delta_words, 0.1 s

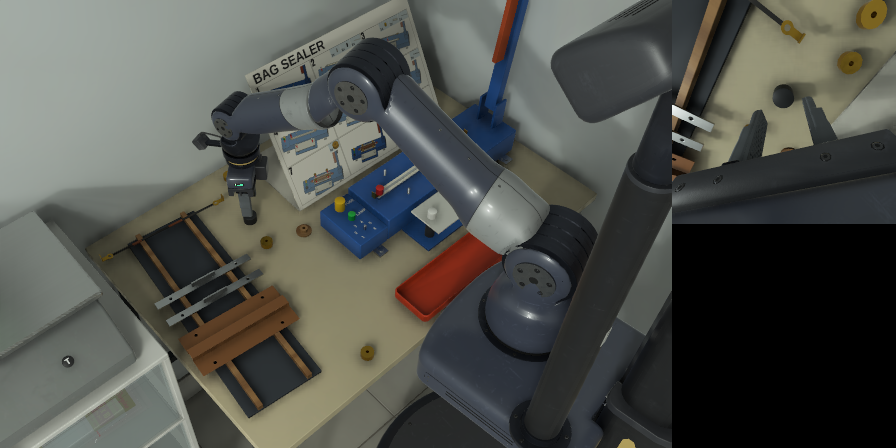R -179 1126 1013, 1 100 0, 6 0 100, 43. Base. Camera 1185, 0 76 65, 100 0 0

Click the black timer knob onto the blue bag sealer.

R left 3 down 8 tipaway 0 B500500500
